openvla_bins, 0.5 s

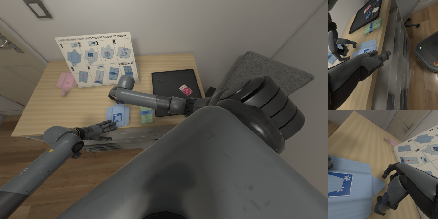R -287 -58 759, 1 48 88, -90 -37 21, 34, tips 17 12 111, 27 81 113, 6 44 75, -13 40 66. L -365 163 655, -24 53 81, -66 53 -54, 48, tips 71 -87 87, 34 -146 93, 6 -158 92, -22 -148 93. Base. Camera 1528, 0 -45 -89

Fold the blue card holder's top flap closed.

138 121 139 124 143 113 90 128 128 128 128 128 128 128 128 128 128 128 128 128 128 128 128 128 128 124 128 128 128 128 128 128 128 131 133 128 128 128 128 128 128
